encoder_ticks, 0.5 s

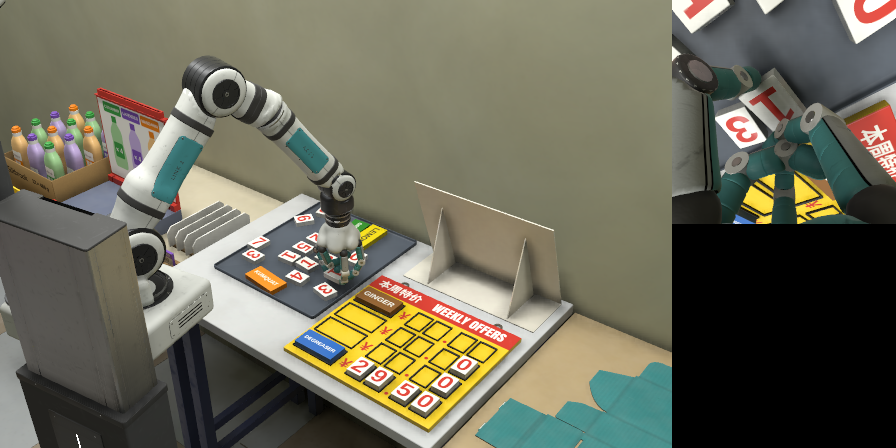R joints 25 32 111 0 36 75, 513 -205 36, 0 0 -100, -16 -99 0, 42, tips 0 -44 145, -14 4 118, 12 18 146, -12 18 147, 20 7 91. Torso joints 666. Base. Camera -870 -1069 1173, 72 45 -52, 51 -86 -4
2327,2417,3311,2053,2460,2897,42,0,-44,145,-14,4,118,12,18,146,-12,18,147,20,7,91,666,0,0,2048

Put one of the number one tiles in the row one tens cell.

2432,2431,3237,2043,2520,2425,27,0,-34,143,-17,6,113,10,11,143,-10,12,144,20,7,93,666,0,0,2048
